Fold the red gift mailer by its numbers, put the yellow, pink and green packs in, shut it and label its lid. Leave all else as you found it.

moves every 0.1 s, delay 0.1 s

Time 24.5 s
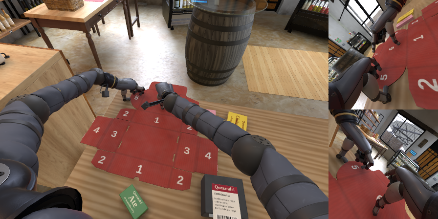C549 R494643394490591540478459588071t512488621i516606624m506544574r490540567l478539559e552589292 L463651399522597508407524471032t516486607i516422608m506457574r490459566l479461560e408584321 E520550

R503518502 L508505502499502499500
L509504502500503499500
L509502503
L509499503
R504518501t508497500 L508496503
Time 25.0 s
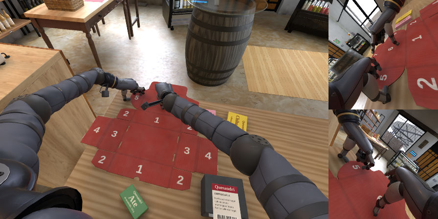C549 R494643394492591541477459588073t511487620i516606624m506544574r490540567l478539559e551589292 L463651399522597507407523473031t515485608i516422608m506457574r490459566l479461560e409584322 E520550

L507493502t501496498
L508490501
L511488501t501495498
L513486501
L513487501t501498499
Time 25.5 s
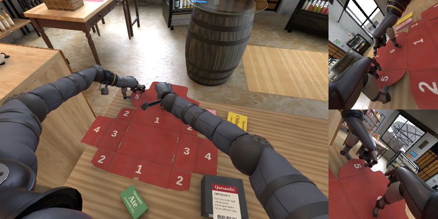C549 R494643394493591541476459588073t511486620i516606624m506544574r490540567l478539559e551589292 L466645398523597507407524474028t516482606i516422608m506457574r490459566l479461560e407582322 E520550

L509488501t500503501
L510489500
R502518500 L511490499
L509494500
L504499501
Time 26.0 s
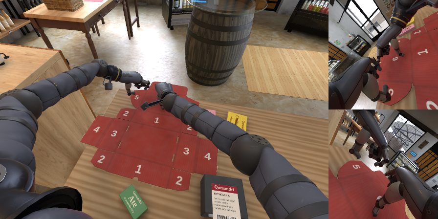C549 R494643394493591541476459588073t512487620i516606624m506544574r490540567l478539559e551589292 L471638397523597507407524473030t516484607i516422608m506457574r490459566l479461560e405579322 E520550

L501502502
R503518500 L501503503
hold
hold
hold
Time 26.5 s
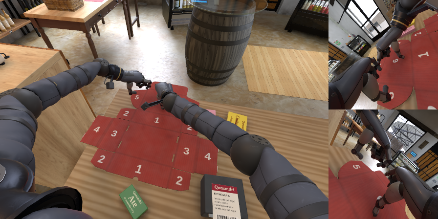C549 R494643394492591541476459588073t512487620i516606624m506544574r490540567l478539559e551589292 L472638397523597507407524473030t516484607i516422608m506457574r490459566l479461560e405579322 E520550

Rt507497500
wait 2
R503507500e506506497 L493507503
R504498498501502504500 L486512503
R509499487497500501500 L483513503499501500500
R514504472491497498500 L483510501
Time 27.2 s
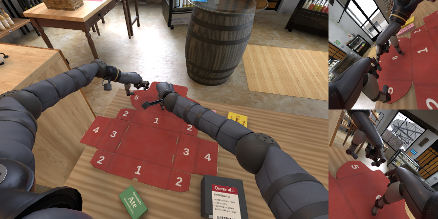C549 R496643390491593537478462590074t518486621i516606624m506544574r490540567l478539559e558588291 L467642397523597506407524474030t516484607i516422608m506457574r490459566l479461560e405580319 E520550

R518511463487496497500 L484509499500501500500
R518514463487495497500t500499499 L485509499
R511512477491497497500t498498499 L491506501
R505510492
Rt497496499 L500502501
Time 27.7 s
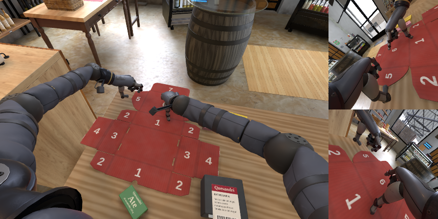C549 R502646376494598519472480594071t519488622i515606624m506544574r490540567l478539559e570586291 L461645397524597506406524475030t516484607i516422608m506457574r490459566l479461560e405582319 E520550

R502507499t497496498
hold
Rt497496498
L500500500
Rt497496499 L500499499
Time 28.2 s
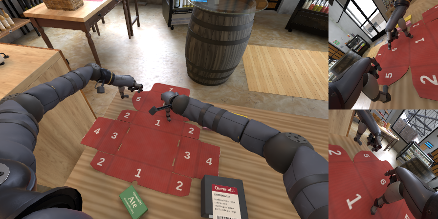C549 R502646376494598519472480594072t518488621i515606624m506544574r490540567l478539559e570586291 L461645397523597506406524475030t516484607i516422608m506457574r490459566l479461560e405582319 E520550

Rt497497499 L501499498
Rt496497498
Rt496497498
L500501501
Rt499503503i500501500
Rt516509504i501507497m500500508r500500501
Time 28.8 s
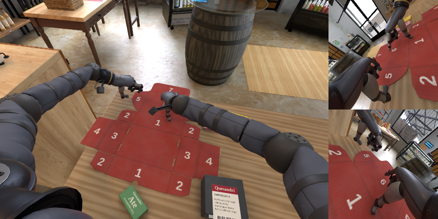C549 R502646376494598519472480594072t517488621i515606624m506544574r490540567l478539559e570586291 L461645397523597506406524475030t516484607i516422608m506457574r490459566l479461560e405582319 E520550

Rt544533499i505521489m498513535r500500517l501499506
Rt560566482i508531481m497559550r496528548l496509531
Rt549593463i510532476m498602523r493580545l486547544
Rt505589453m500590496r492599514l479579521
Rt479557468i503509491r497573487l483569499
